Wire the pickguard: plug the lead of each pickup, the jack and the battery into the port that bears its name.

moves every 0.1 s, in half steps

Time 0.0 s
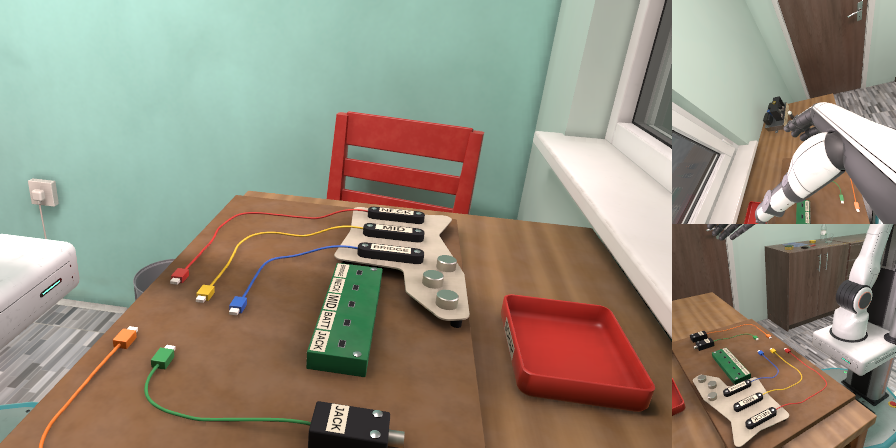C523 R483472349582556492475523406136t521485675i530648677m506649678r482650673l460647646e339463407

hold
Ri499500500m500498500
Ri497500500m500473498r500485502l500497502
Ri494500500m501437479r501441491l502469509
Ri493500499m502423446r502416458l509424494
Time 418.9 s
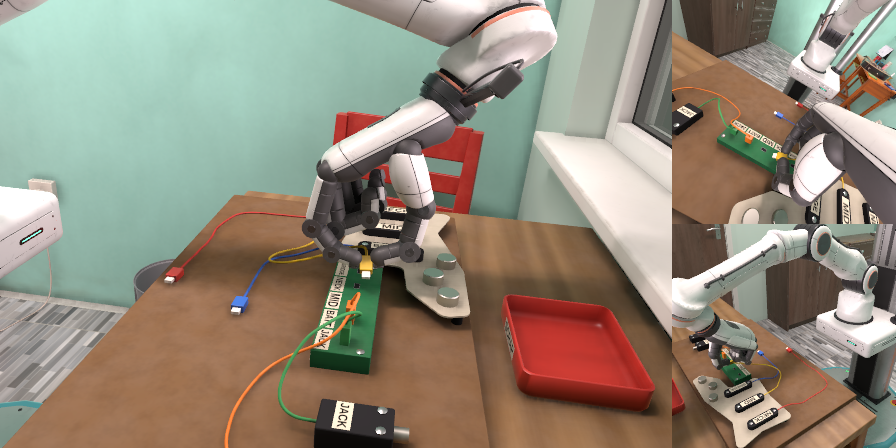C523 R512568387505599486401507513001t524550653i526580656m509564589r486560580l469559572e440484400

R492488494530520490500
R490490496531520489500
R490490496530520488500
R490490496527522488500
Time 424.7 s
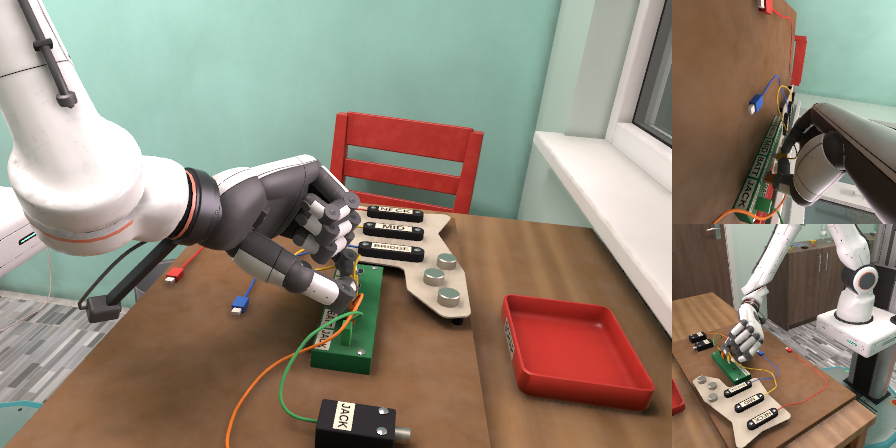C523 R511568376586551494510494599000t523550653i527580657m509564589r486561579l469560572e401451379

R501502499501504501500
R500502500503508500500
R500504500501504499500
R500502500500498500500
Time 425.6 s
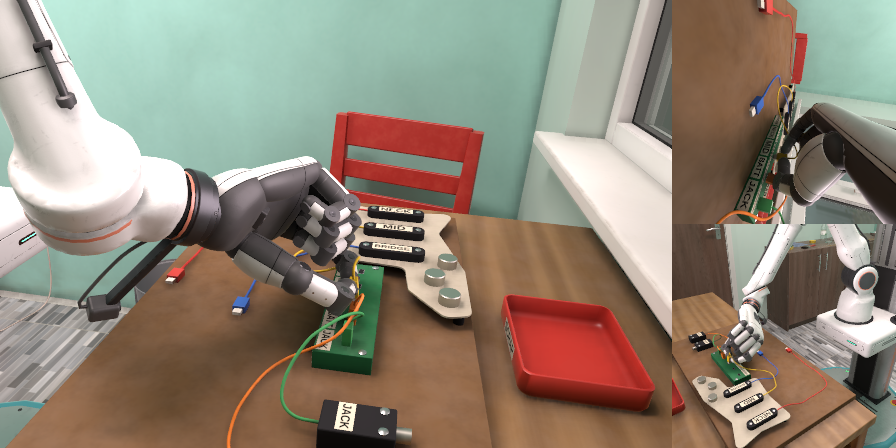C523 R511569376586551493512494599000t523550653i527580657m509564589r486561579l469560572e401451379

hold
R499500501i503484491
hold
hold
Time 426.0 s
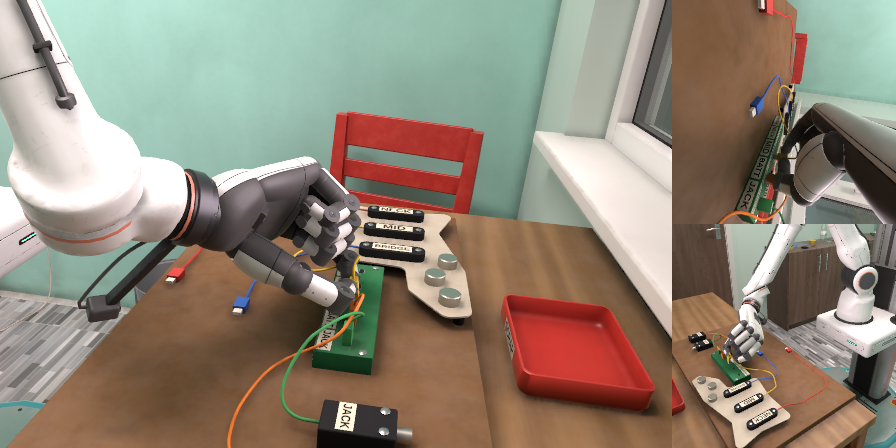C523 R511569376586551493512494599000t523551654i526580657m509564589r486561579l469560572e401451379

hold
R499502501
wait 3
R497498500i503485492
R497492500t503513495i503486493
R494486503t503511496i502488494
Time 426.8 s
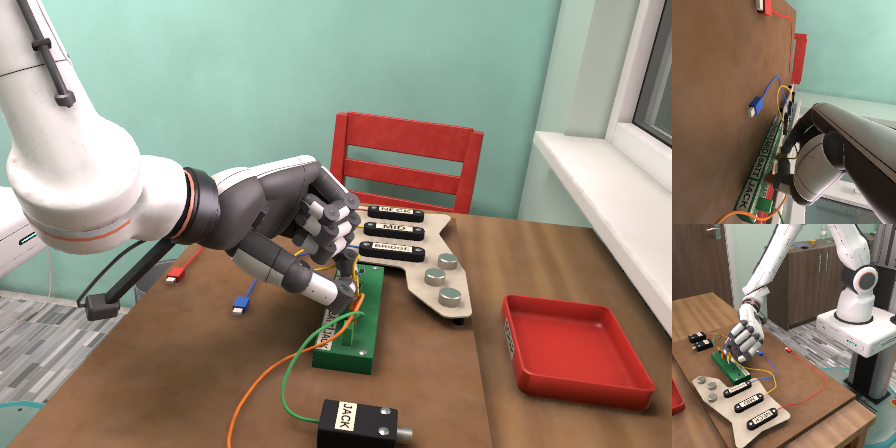C523 R511569376585551493512493599000t523551654i526580658m509564589r486561579l469560572e400451379

R491480506t503510496i502489494
R491476508499496501500
R491478511499490504500t502510496
R493482510496480507500
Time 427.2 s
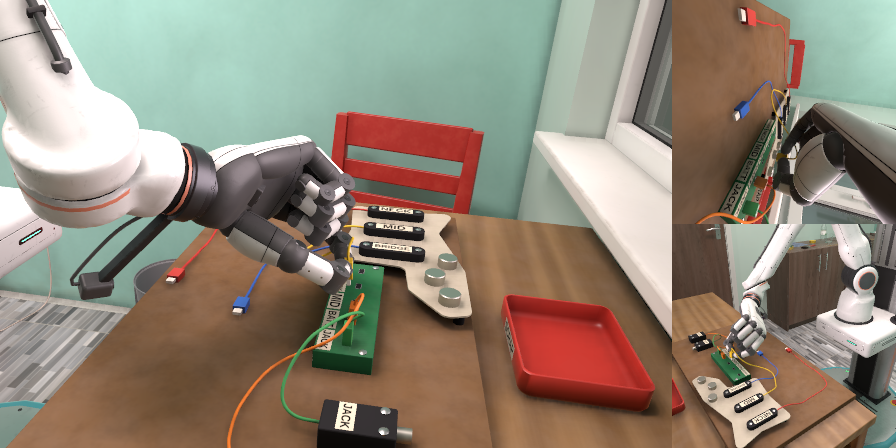C523 R509564379585553497506495600000t523550654i526580658m509564589r486561579l469560572e397448381

R496488507494470511500
R497492506494466514500
R499494504493468515500
R500494506491468517500
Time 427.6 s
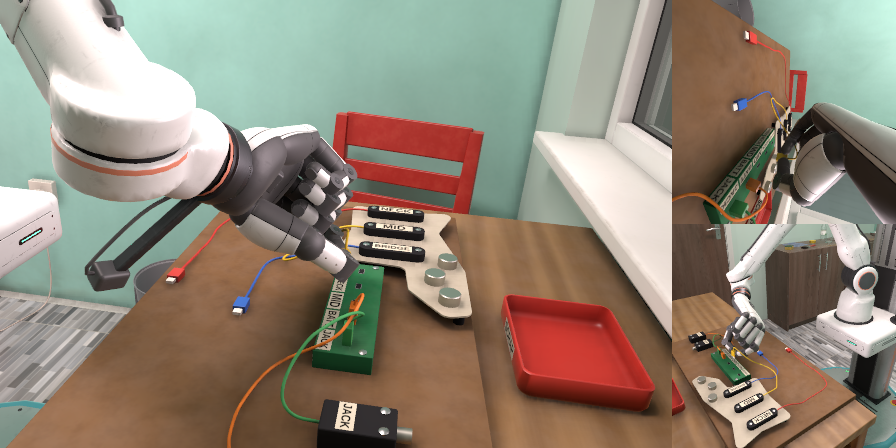C523 R508562381577562514482500598000t523550654i526580658m509564589r486561579l469560572e399450380

R500494506491470517500
R501494504490470515500
R501496504488470517500
R503496506487472518500
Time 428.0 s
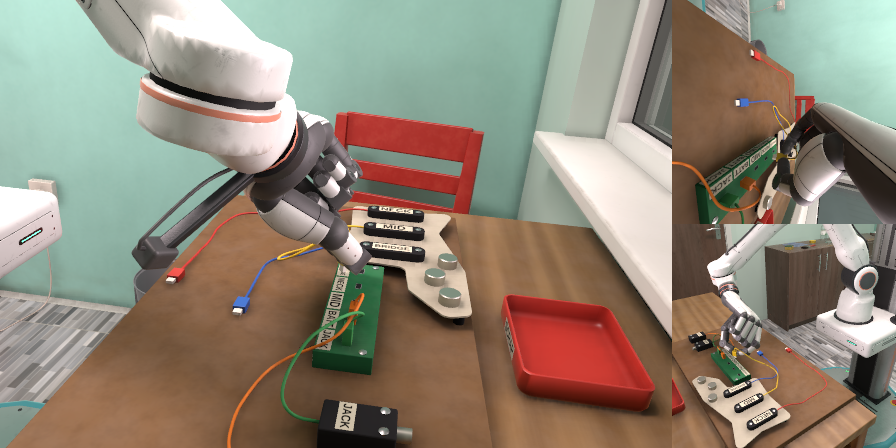C523 R508562383566571524463504593000t523550654i526580658m509564589r486561579l469560572e405453379

R503496506487472518500
R503496506486472520500
R503496506484474518500
R503498506484474518500
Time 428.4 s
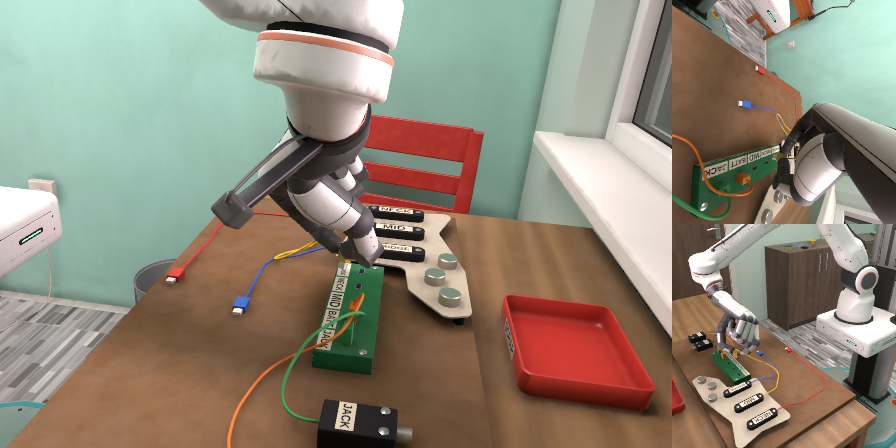C523 R508562384547584528441507580000t523550654i526580658m509564589r486561579l469560572e413458380

R504498504484474518500
R506500506483476517500
R506500506480476517500
R506500506480476517500
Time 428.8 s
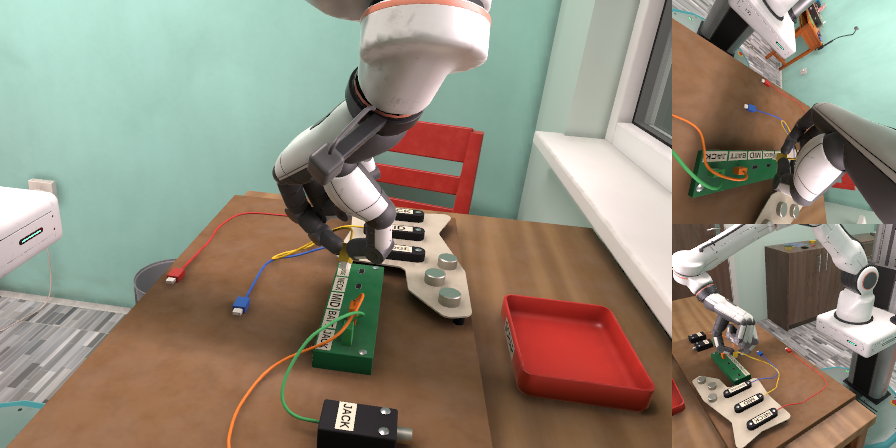C523 R508563386530593523426508566000t523550654i526580658m509564589r486561579l469560572e422465382

R506500506479478518500
R504502504477478517500
R506502506476478515500
R506504506476478515500
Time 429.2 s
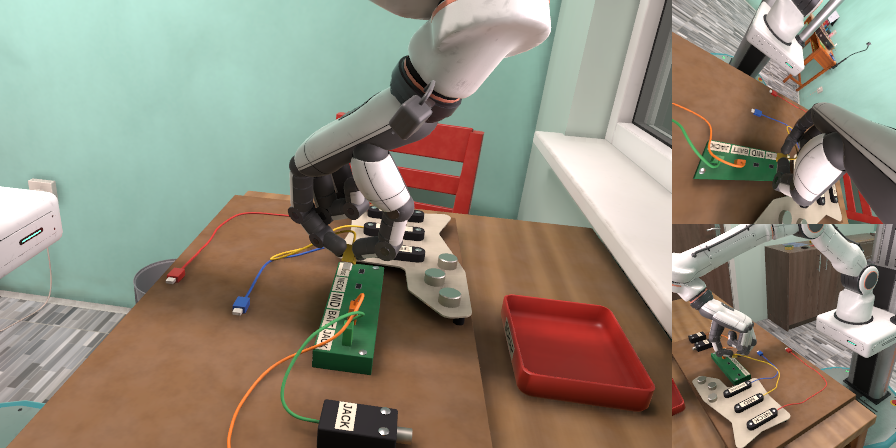C523 R508564386515598510414507551000t523550654i526580658m509564589r486561579l469560572e430472387

R504504504476478515500
R504504504474480514500
R504504504473480512500
R504506507473480512500
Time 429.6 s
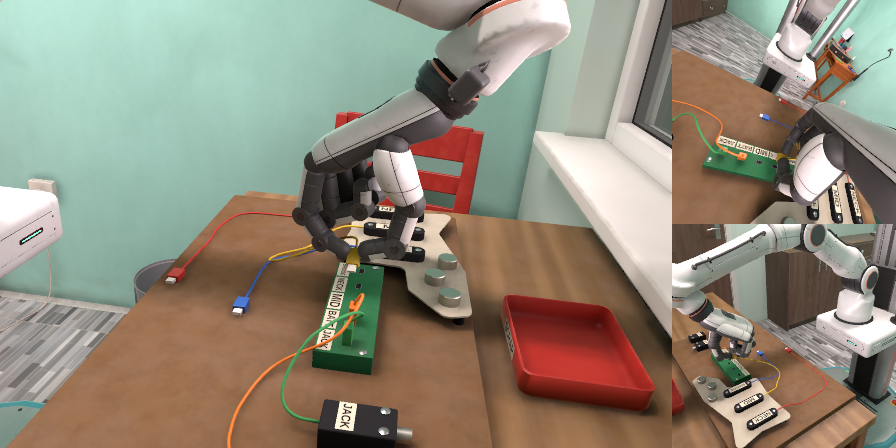C523 R509566386504600492407506535000t523550654i526580658m509564589r486561579l469560572e437480394

R504508507473480512500
R504508504472480511500
R503508503472480511500
R503508503470480510500
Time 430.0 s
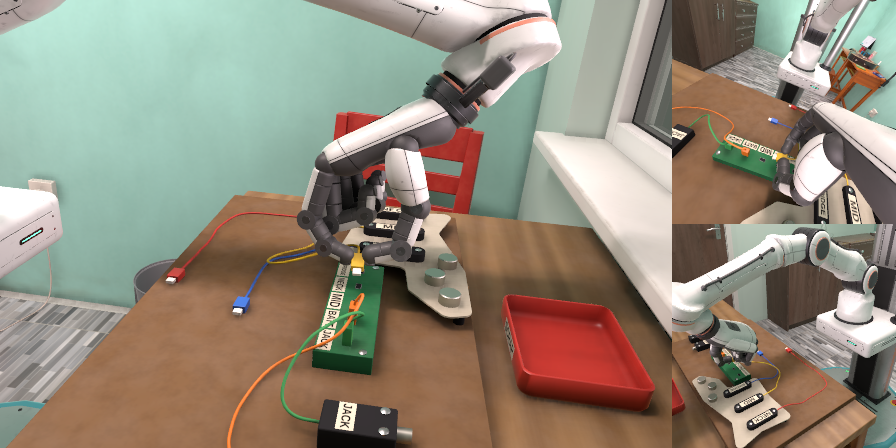C523 R509568386497596472402503520000t523550654i526580658m509564589r486561579l469560572e442488401

R503510503470482510500
R500510503470482507500
R501512501472482505500
R501514501479488504500
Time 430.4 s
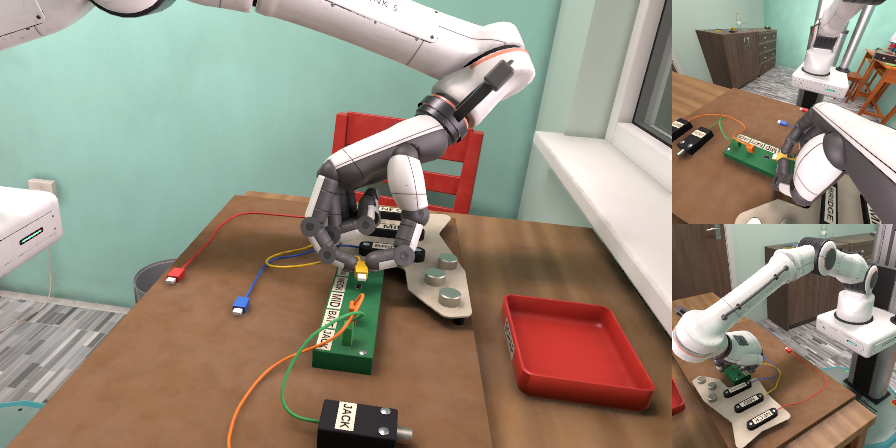C523 R510570386497588453400501508000t523550654i526580658m509564589r486561579l469560572e444494409

R501514501489494503500
R500508500
R499502499499498499500
hold
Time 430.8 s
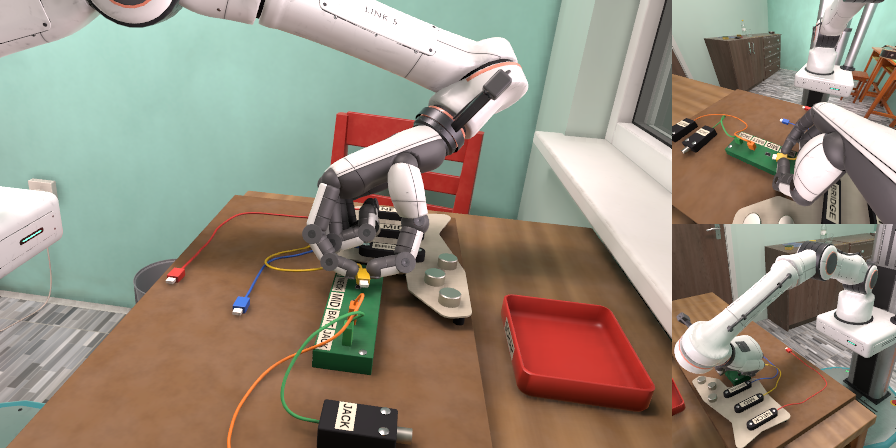C523 R511572386498585448400500504000t523550654i526580658m509564589r486561579l469560572e445496411

hold
hold
R497500500
R497504500
R497504497
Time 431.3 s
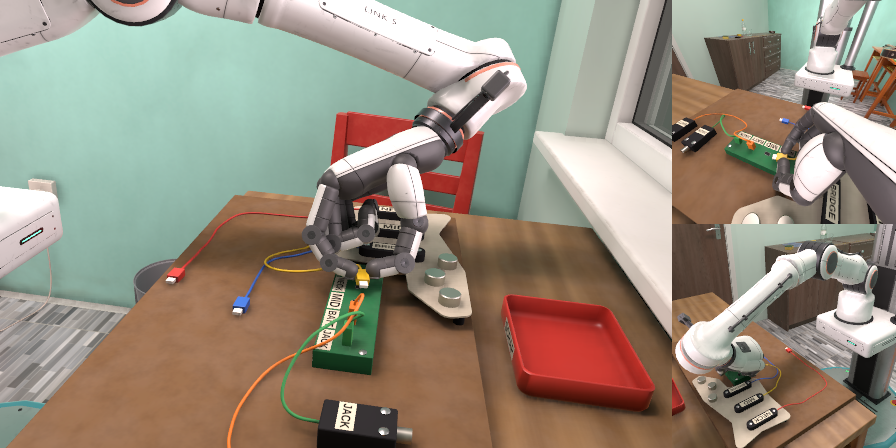C523 R510573386498585448400500504000t523550654i526580658m509564589r486561579l469560572e445496411

R497504497
R499502499
R499504499
R497504500
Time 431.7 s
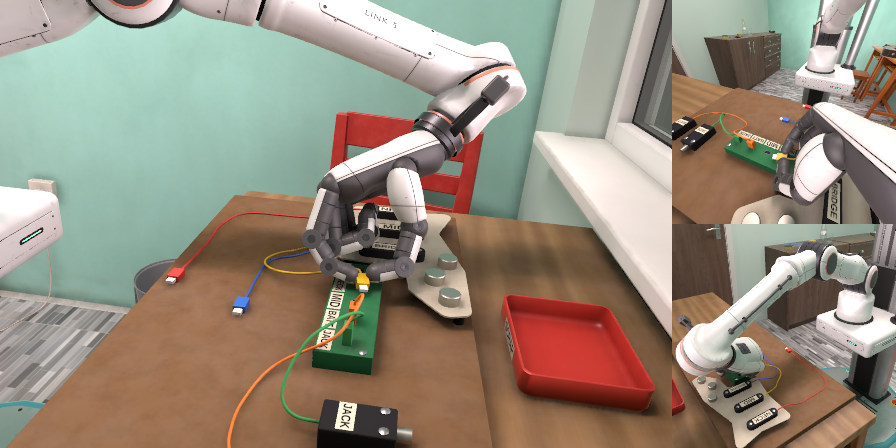C523 R511574386498585448400500504000t523550654i526580658m509564589r486561579l469560572e445497411

R497504500
R499502499
R499502499
R497504497
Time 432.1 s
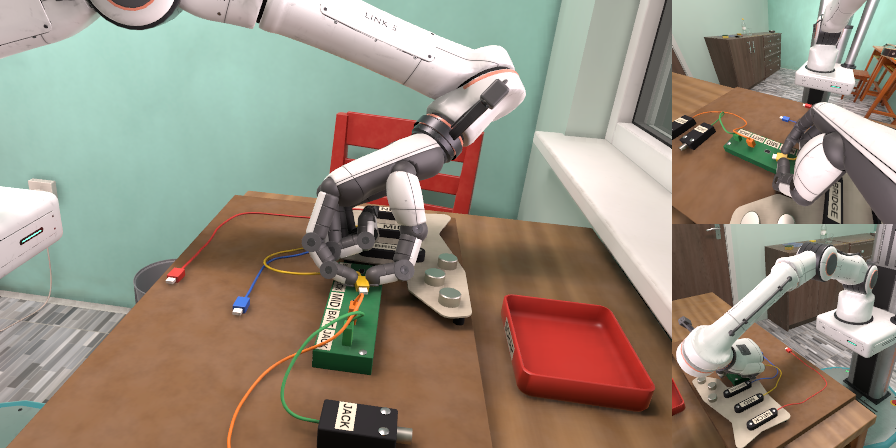C523 R511574386498585448400500504000t523550654i526580658m509564589r486561579l469560572e445497411

R496506499
R499498499
hold
hold
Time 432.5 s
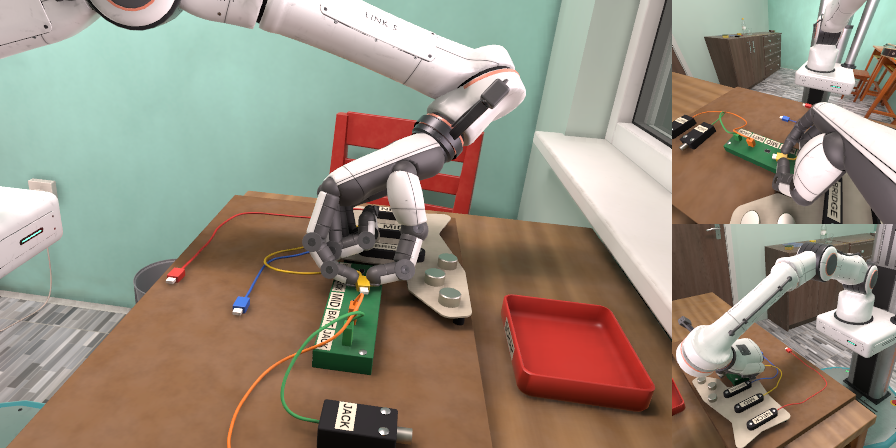C523 R511574386498586448400500504000t524550654i526579657m509564589r486561579l469560572e445497411

R496498499
hold
hold
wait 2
Rt501505498i501495497
